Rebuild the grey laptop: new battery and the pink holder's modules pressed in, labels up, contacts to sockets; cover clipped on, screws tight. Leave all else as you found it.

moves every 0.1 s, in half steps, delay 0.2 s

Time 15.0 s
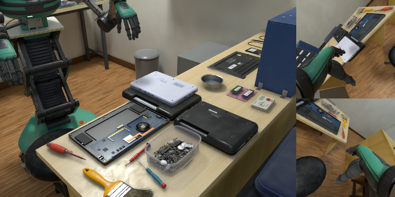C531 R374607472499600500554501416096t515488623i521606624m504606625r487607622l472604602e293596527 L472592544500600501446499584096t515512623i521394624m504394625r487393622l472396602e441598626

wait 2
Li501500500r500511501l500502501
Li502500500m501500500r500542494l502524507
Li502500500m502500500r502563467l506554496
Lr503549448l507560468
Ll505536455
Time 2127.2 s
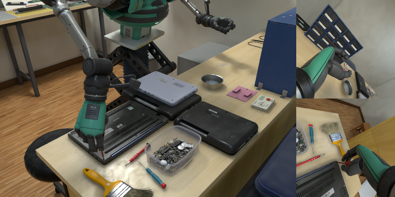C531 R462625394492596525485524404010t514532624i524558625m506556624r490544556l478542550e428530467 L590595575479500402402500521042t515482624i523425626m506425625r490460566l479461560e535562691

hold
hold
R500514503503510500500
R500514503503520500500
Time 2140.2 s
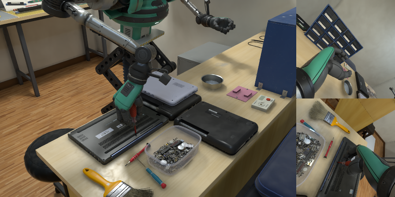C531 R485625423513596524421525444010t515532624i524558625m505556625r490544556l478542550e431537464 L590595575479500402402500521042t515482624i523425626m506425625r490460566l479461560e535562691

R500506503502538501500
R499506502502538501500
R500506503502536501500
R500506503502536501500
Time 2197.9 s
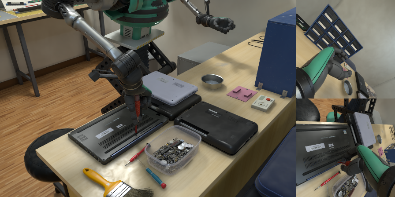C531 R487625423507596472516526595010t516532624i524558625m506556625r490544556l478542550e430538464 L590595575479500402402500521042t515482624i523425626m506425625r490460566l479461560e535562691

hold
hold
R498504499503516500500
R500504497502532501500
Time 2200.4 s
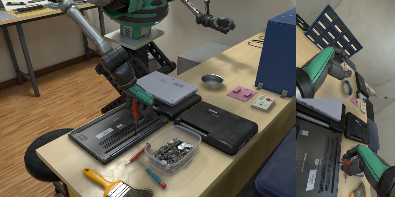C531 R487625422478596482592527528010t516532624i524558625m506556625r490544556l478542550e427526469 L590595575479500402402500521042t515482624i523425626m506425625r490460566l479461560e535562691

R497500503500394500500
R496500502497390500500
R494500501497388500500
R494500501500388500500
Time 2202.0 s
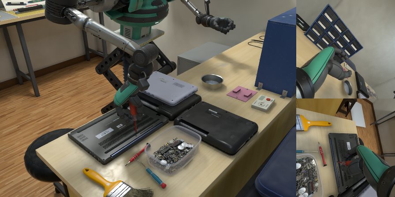C531 R486623422527595515404528491010t516533624i524558626m505556625r490544556l478542550e432541463 L590594575479500402402500521042t515482624i523425626m506425625r490460566l479461560e535562691

R503500497500390500500
R504500498498390499500
R506500499498390499500
R504500501498390499500e484462523
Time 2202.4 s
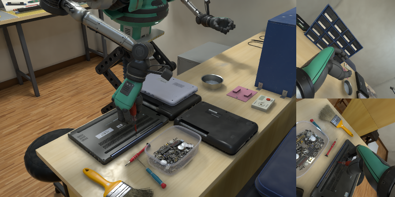C531 R485623422507595530440528425010t516533624i524558626m505556625r490544556l478542550e429534465 L590594575479500402402500521042t515482624i523425626m506425625r490460566l479461560e535562691

R504500501500390497500
R506500502500398497500
R502498501498434499500
hold
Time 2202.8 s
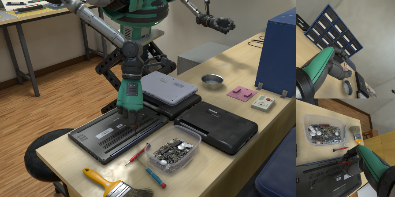C531 R486623421484595526514529405010t516533624i524558626m505556625r490544556l478542550e426526470 L590595575478500402402500522042t515482624i523425626m506425625r490460566l479461560e535562691

hold
hold
R503504500
R504510498
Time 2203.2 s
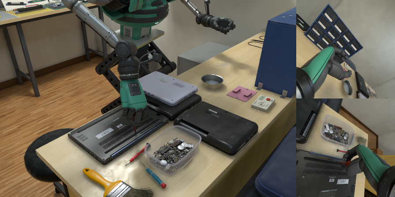C531 R486623421477595520541528413010t516533624i524558626m505556625r490544556l478542550e425524471 L590595575479500402402500521042t515482624i523425626m506425625r490460566l479461560e535562691

R503508500
hold
R500502500
R500504500
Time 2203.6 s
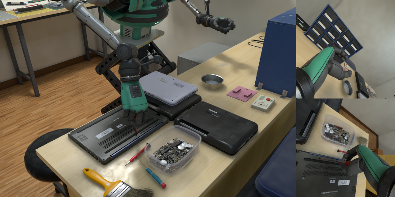C531 R486624421477595520540528413010t516533624i524558626m505556625r490544556l478542550e426525470 L590595575479500402402500521042t515482624i523425626m506425625r490460566l479461560e535562691

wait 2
R500500500
R500498500t499515495i498490496
hold
R497498500
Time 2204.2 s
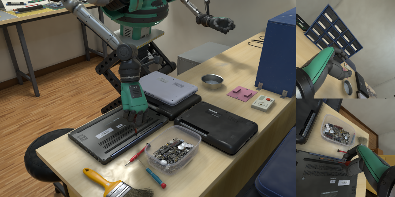C531 R486625421477595520540528413010t516533624i524558626m505556625r490544556l478542550e426525470 L590595575479500402402500521042t515482624i523425626m506425625r490460566l479461560e535562691

R497500500
R498502499
R500502500
hold
hold
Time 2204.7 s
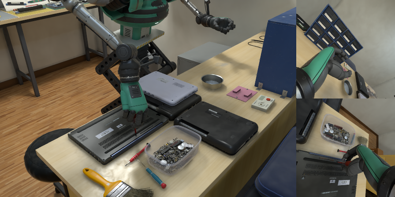C531 R486625421477595520540528413010t515532624i524558625m505556625r490544556l478542550e426525470 L590594575479500402402500521042t515482624i523425626m506425625r490460566l479461560e535562691

R498502499500514500500
R497504500500530500500
R497504500500538500500
R497504500502538501500
R497506500502538501500
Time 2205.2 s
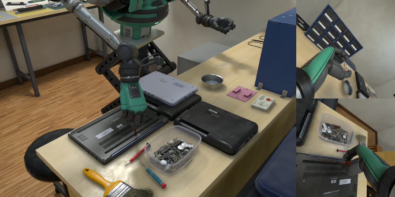C531 R486625421480595522531528409010t515532624i524558625m505556625r490544556l478542550e426526470 L590595575479500402402500521042t515482624i523425626m506425625r490460566l479461560e535562691

R497506500502538501500
R497506500500538500500
R496506502500538500500
R496506502502538501500
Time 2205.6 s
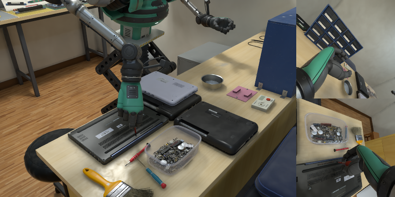C531 R485625421486595527505528404010t515532624i524558625m505556625r490544556l478542550e427528469 L590595575479500402402500521042t515482624i523425626m506425625r490460566l479461560e535562691

R497506500502540501500
R497506500502540501500
R496506502500538500500
R496506502500538500500
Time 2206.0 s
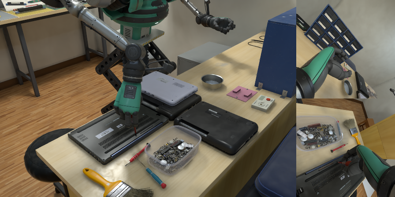C531 R485625421494595530479528406010t515532624i524558625m505556625r490544556l478542550e428530467 L590595575479500402402500521042t515482624i523425626m506425625r490460566l479461560e535562691

R499506502502536501500
R499506502502522501500
hold
R499506502500502500500
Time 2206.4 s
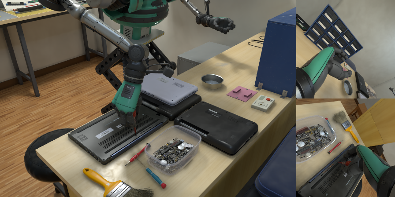C531 R485625422502595530454528415010t515532624i524558625m505556625r490544556l478542550e429533466 L590595575479500402402500521042t515482624i523425626m506425625r490460566l479461560e535562691

hold
hold
R499506502502516501500
R499506502502530501500
